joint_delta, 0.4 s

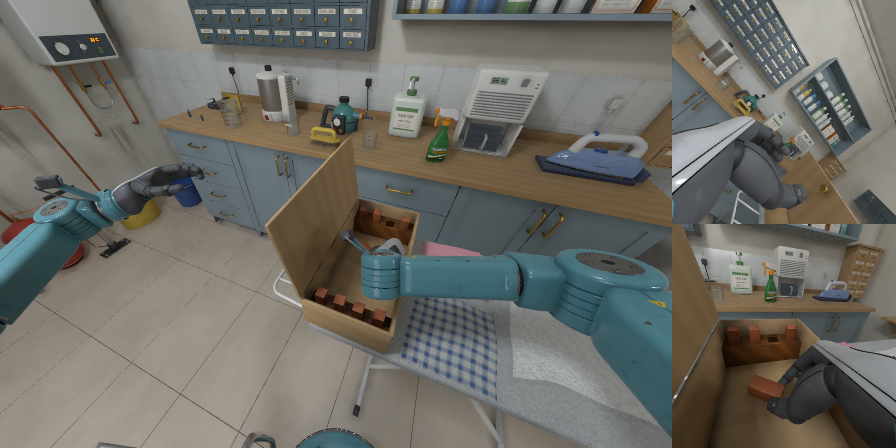R joints 75 20 -97 107 19 -96 153, 523 -51 935, 45 35 -82, 62 -79 1, 8, tips 15 31 124, 15 63 125, 7 44 64. L joints 24 58 -6 78 150 -60 9, 509 356 1147, -3 -99 13, -100 3 0, 47, tips 15 -16 124, 21 -78 126, 4 -78 125. Torso joints 336. Base. Head 6 43. Camera 140 8 1398, 73 7 -68, 10 -99 0

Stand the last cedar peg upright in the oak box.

R554513523528554486449492t501510497i502490497m500501499 L500501500501500501501499t500500500i500499500m500500500 B500500500
